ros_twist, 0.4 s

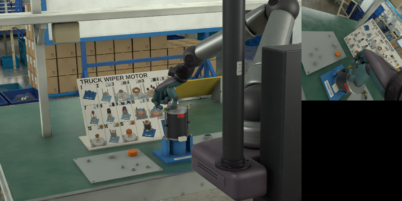R 563 63 178, 1 0 -100, 83 55 1, 6, tips 17 32 107, 18 62 108, 6 44 74, -10 40 66, -22 40 59. Base. Camera -1074 771 662, 90 -36 -24, -38 -93 -3

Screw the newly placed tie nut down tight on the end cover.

twist: {linear: {x: 0.002, y: -0.001, z: -0.004}, angular: {x: 0.02, y: 0.01, z: 0.70}}
gripper: {position: 0.000}
thumb: {thumb_x: 0.000, thumb_y: 0.013, thumb_z: 0.000}
index: {index_x: 0.000, index_y: -0.015, index_z: 0.000}
middle: {middle_x: 0.000, middle_y: 0.000, middle_z: 0.000}
ring: {ring_x: 0.000, ring_y: 0.000, ring_z: 0.000}
little: {little_x: 0.000, little_y: 0.000, little_z: 0.000}
cmd_vel: {linear: {x: 0.000, y: 0.000}, angular: {z: 0.000}}
